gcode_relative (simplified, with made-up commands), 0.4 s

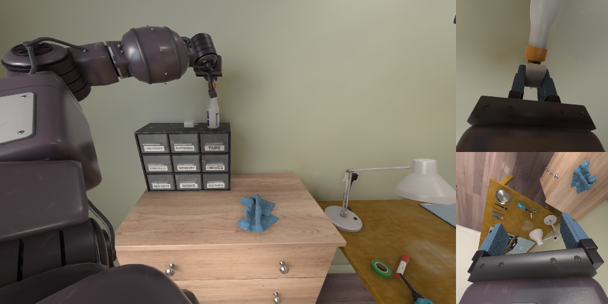R 459 14 567, 0 0 -100, 0 100 0, 94. L 557 652 514, 65 68 -34, -72 69 0, 24. Camera 130 69 497, 61 69 -40, 75 -66 0

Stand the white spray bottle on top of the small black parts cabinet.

T2 G91 G1 X-0.4 Y-0.4 Z0.0 A0.0 B0.0 C0.0 S54.9
